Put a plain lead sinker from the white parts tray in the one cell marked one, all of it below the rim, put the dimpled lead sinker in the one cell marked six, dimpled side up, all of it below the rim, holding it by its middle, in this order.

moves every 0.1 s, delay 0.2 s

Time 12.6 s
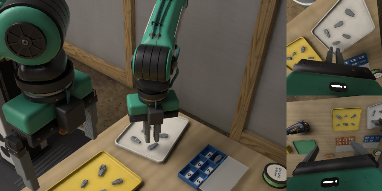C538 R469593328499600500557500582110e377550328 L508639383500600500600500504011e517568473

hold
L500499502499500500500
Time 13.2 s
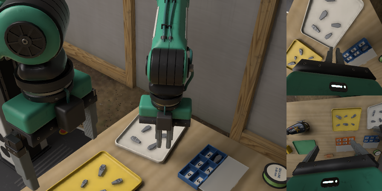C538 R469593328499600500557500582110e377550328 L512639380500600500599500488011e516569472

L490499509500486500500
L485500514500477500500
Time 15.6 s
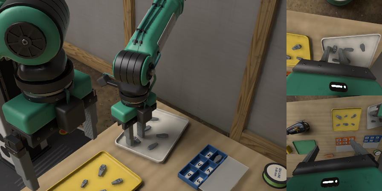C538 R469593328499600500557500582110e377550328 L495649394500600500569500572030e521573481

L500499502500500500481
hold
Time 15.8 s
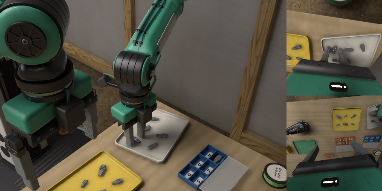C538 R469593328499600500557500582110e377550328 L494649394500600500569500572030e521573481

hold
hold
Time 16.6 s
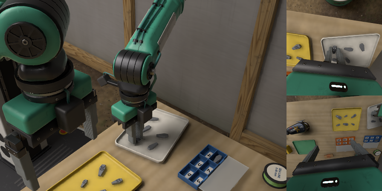C538 R469593328499600500557500582110e377550328 L495646394500600500571500570015e521571481

L518486485500528500500
L522487482500533500500
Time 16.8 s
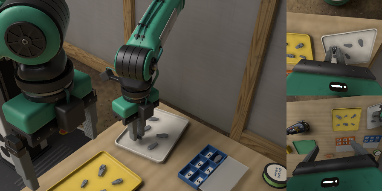C538 R469593328499600500557500582110e377551328 L497644392500600500579500562015e521569480

L524491480500535500500
L525493479500535499500e489499484
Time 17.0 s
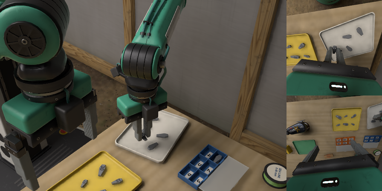C538 R469593328499600500557500582110e377551328 L503641387500600500593500536015e520569478

L526495479500536499500
L526495479499536499500
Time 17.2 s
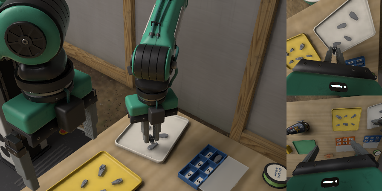C538 R469593328499600500557500582110e377551328 L507640384499600500599500517015e518569475

L525498479500536500500
L526499478500535499500
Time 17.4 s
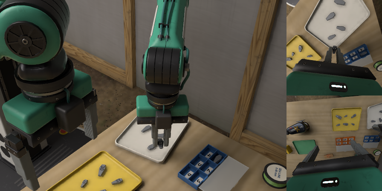C538 R469593328500600500557500582110e377550328 L512639379500600500600500491015e515569471

L524501480499533499500
L521502482499531499500
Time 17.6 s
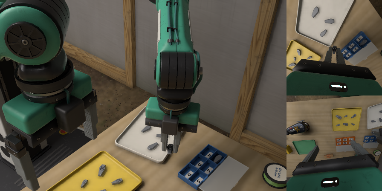C538 R469593328499600500557500582110e377550328 L519639373499600501592501461015e511571466

L516504487499525499500
L511505491500518499500
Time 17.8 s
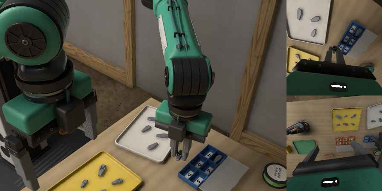C538 R469593328499600500557500582110e377550328 L524640369499600500581501442015e507572461

L507503496500510499500
hold
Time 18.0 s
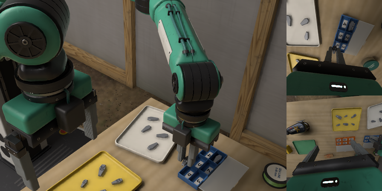C538 R469593328499600500557500582110e377550328 L526641367499600500574501433015e504573458

L500499502
hold
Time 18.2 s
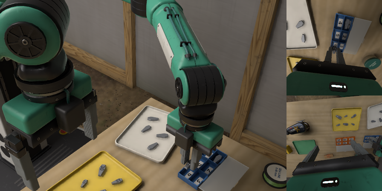C538 R469593328499600500557500582110e377550328 L526641367500600500574500432015e502574457

L499500502
L498508502
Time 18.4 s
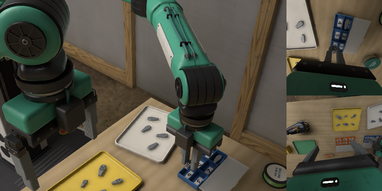C538 R469593328499600500557500582110e377550328 L526641367500600500574500432015e503574457

L498515502
L499513502
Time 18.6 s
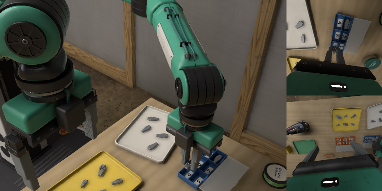C538 R469593328499600500557500582110e377550328 L526643367500600500574500432015e502575457

L499506502499500500510
L499502502499500500507
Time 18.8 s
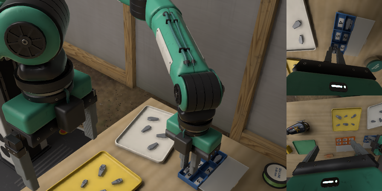C538 R469593328499600500557500582110e377550328 L526646367500600500574500432015e502577456

hold
hold
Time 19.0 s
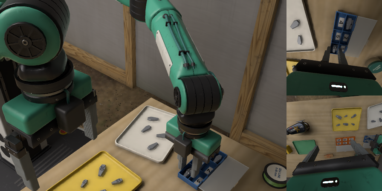C538 R469593328499600500557500582110e377550328 L526647367500600500574500432025e502577457

hold
hold
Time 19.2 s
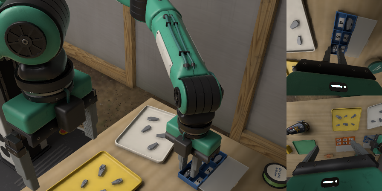C538 R469593328499600500557500582110e377550328 L526647367500600500574500432022e502577457

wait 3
L499498503
hold
hold
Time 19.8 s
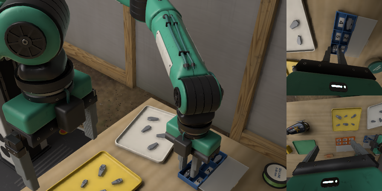C538 R469593328499600500557500582110e377550328 L526647367500600500574500432022e502577457

hold
L499492502500500500508e497494494
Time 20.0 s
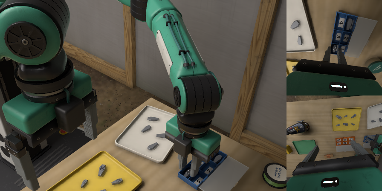C538 R469593328499600500557500582110e377550328 L526647367500600499574500432022e502577457

L499484502500500500528
L497472503
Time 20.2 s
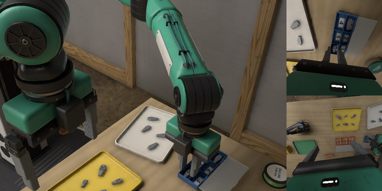C538 R469593328499600500557500582110e377550328 L526645367500600500574500432034e502576457

L494464506
L491454510
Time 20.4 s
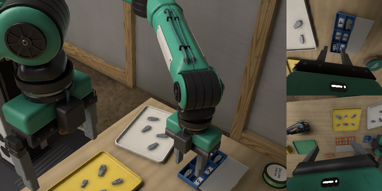C538 R469593328499600500557500582110e377550328 L525641367500600500574500432050e504573458

L489451512
L489458512e509475509
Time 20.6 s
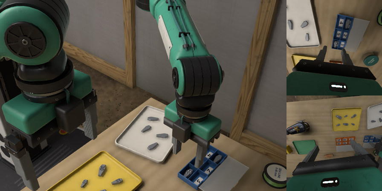C538 R469593328499600500557500582110e377550328 L524632369500600499574500432050e507568461

L490471510e505482505
L494485506
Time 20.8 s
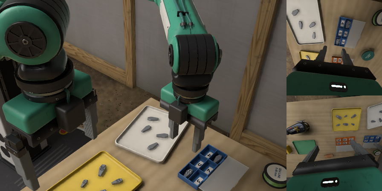C538 R469593328499600500557500582110e377550328 L521623371500600499574499432050e510562464

L498495503
hold
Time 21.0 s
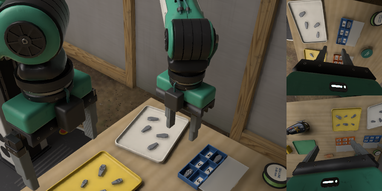C538 R469593328500600500557500582110e377550328 L520619372500600499574499432050e511560466

hold
hold
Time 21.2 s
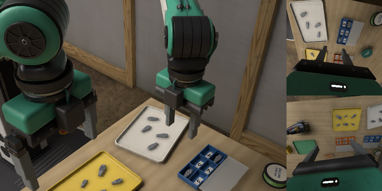C538 R469593328499600500557500582110e377550328 L520619372500600500574500432050e511560466

hold
hold
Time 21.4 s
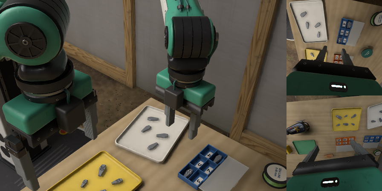C538 R469593328499600500557500582110e377550328 L520619372500600500574500432050e511560466

hold
hold
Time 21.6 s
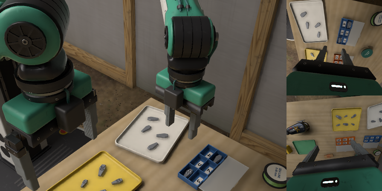C538 R469593328499600500557500582110e377550328 L520619372500600500574500432050e511560466

hold
hold
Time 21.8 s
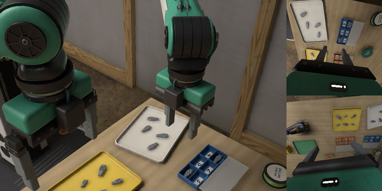C538 R469593328499600500557500582110e377550328 L520619372500600500574500432050e511560466

hold
hold
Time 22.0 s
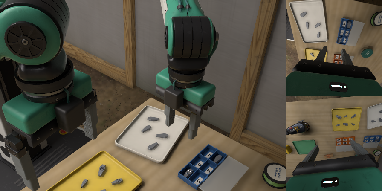C538 R469593328499600500557500582110e377550328 L520619372500600500574500432050e511560466

done
